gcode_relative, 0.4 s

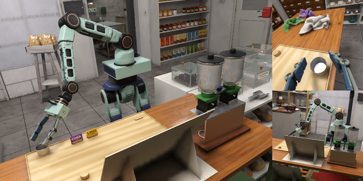R 324 -623 82, 38 -72 -58, -88 -48 0, 74. Base. Camera 1256 -618 647, -80 45 -41, 52 85 -8

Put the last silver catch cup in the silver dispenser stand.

G91 G1 X2.7 Y1.3 Z-10.0
